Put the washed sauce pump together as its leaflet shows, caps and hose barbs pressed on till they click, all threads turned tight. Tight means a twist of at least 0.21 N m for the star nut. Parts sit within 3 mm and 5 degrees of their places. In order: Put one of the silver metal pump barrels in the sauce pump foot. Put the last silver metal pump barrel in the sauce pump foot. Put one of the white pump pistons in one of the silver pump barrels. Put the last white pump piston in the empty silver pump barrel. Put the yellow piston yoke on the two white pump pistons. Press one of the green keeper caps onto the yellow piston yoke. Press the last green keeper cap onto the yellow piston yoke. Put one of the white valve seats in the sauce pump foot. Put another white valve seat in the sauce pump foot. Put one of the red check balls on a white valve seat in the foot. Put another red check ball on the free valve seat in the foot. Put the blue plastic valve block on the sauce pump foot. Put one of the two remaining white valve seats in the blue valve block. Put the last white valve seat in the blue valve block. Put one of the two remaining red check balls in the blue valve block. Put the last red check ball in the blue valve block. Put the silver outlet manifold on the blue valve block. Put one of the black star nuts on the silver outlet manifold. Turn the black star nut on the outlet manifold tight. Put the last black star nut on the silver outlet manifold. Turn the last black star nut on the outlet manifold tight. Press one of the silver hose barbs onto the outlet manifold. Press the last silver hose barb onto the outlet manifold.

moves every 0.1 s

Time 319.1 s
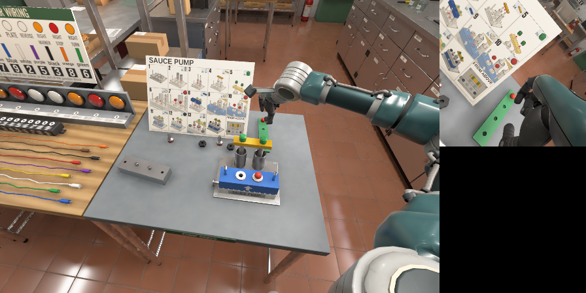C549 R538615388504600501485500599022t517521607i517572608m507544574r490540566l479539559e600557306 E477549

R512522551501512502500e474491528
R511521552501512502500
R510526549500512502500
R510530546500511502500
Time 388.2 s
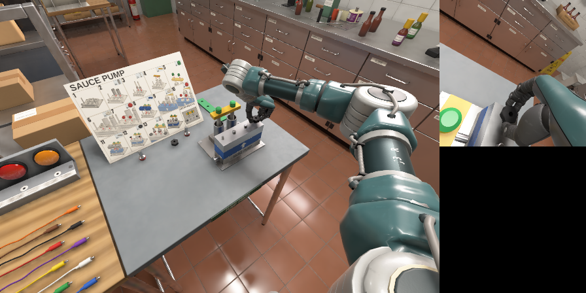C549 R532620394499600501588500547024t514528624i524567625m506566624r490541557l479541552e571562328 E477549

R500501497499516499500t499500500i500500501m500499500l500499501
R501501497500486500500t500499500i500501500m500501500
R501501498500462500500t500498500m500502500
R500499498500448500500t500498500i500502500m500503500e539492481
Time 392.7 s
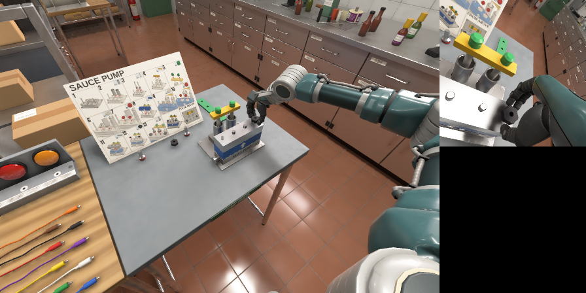C549 R532621393501600499453501588031t515524624i523570625m506570625r490540564l478539558e596557310 E477549

R500497499502477502500t500504500
R500498499501494501500
R499499498500514500500t500499500
R499500499499529500500t501508498i500496499m500496499r500500499l501500499
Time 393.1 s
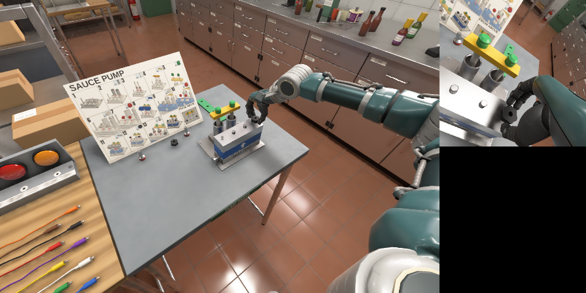C549 R532621393500600500453500588030t515525624i523571625m506570625r490540566l478539560e596557309 E477549

R499500499500537500500t502522493i499489498m500489497r500500497l501500497
R499500499500542500500t504534486i498483495m499484494
R499499499500547499500t504534485i498483495m499484494r500500497l501500497
R499500499499552499500i498482495r500500497l501500497
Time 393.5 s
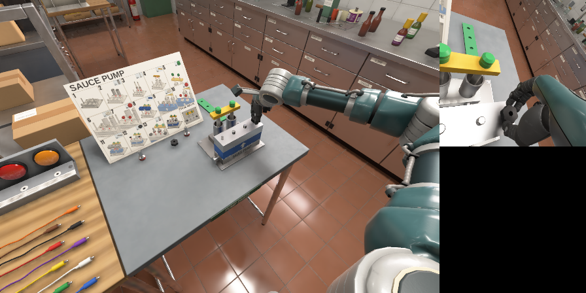C549 R532621393500600500511500599022t514530623i524568625m506566624r490540563l479539556e593558313 E477549

R499500499499555499500t505532487i498483495m500486495e468504526
R499500499499556499500t506529489i498485496m500488496r500500497l500500498
R499501498499557499500t506526490i498488496m500490496r500500497l500500498
R500501498498557499500t506522492i498490497m500492497e453506527
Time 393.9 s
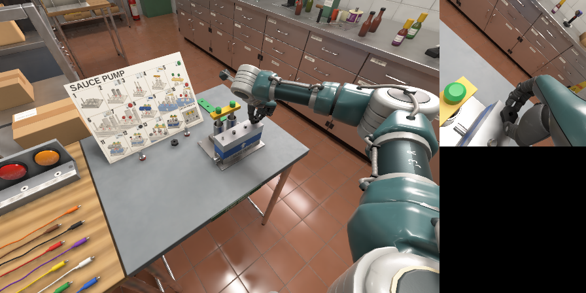C549 R532621394499600501578500563022t513529623i524567625m506566624r490540559l479539553e580560323 E477549

R500502497498556499500t505517495i498492498m500494498
R500501497498539499500t502507498i499497499m500497499
R500501497499516500500t499500500i501500500m499500500r500500501l500500501
R500501498499486500500t499499500i500501500m500501500
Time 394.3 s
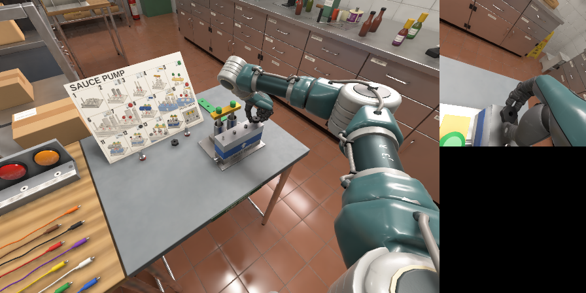C549 R532621393500600501597500526025t513528624i525568625m506567624r491540559l479539553e568562329 E477549

R500501498500462500500t499499500i500501500m500502500e529494487
R500500498501448500500t500499500i500502500m500503500
R500498499501444500500t500499500m500502500
R500498499501443500500
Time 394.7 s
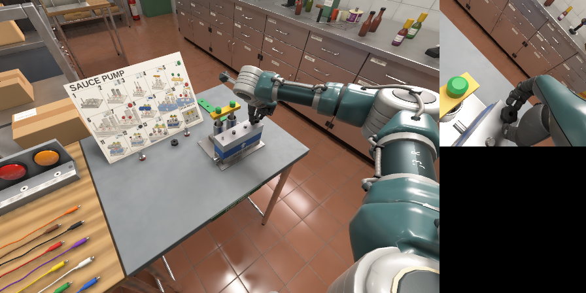C549 R532621393500600500557500582029t513526624i524570625m506570624r491540560l479539554e581560322 E477549

R500498499501443500500i500499500m500499500e539493472
R500499499501444500500i500498500
R500498499501445501500
R500498499501450501500e518494484
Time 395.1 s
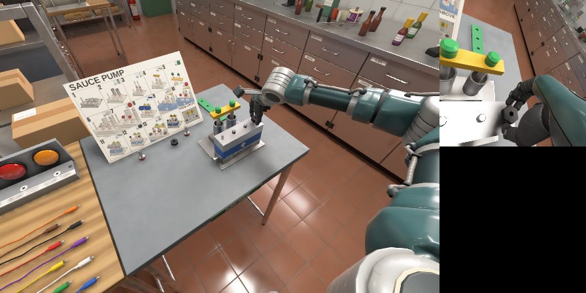C549 R532621393501600500484501599028t513525624i525569625m506569624r491540560l479539554e594557312 E477549

R500498499501456501500
R499497500501461501500t500499500
R499498500501473502500
R499498499501487501500
